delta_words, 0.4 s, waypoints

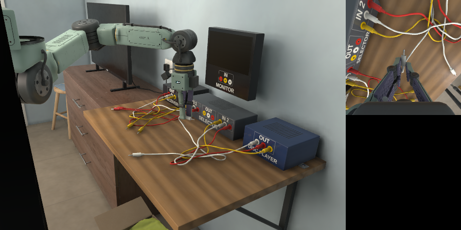R 47 366 904, 3 100 -3, -51 -1 -86, 11. Base. Camera 458, 1 38 92, 100 -2 0

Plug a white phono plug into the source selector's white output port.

R right 30 down 7 away 45 ccw 42 tipright 1 close 11
